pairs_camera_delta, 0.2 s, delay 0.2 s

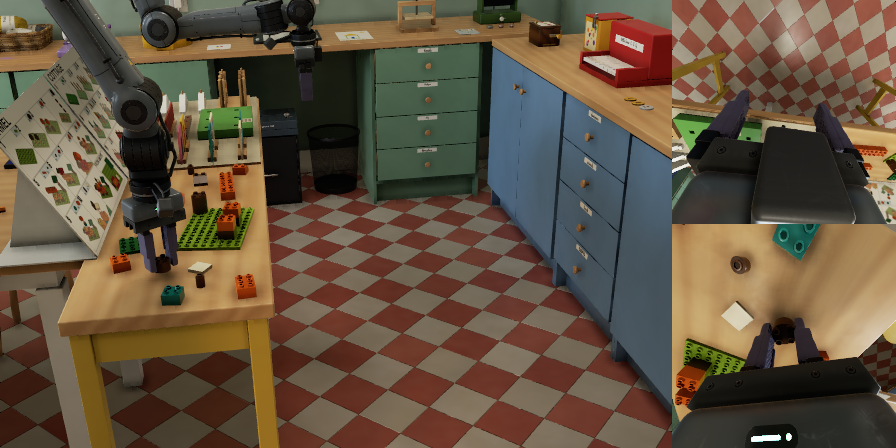R -310 64 1378, 4 92 40, -79 27 -55, 30. L -79 -349 2046, 4 92 40, 9 40 -91, 94. Base. Camera 1389, -4 -92 -40

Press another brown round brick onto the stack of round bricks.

R: position x=+5 y=-55 z=+63 rotation rx=+0.4 ry=+10.6 rz=+4.5 grip=-9 | L: position x=+0 y=+0 z=+0 | base forward=+0 left=+0 turn_left=+0.0
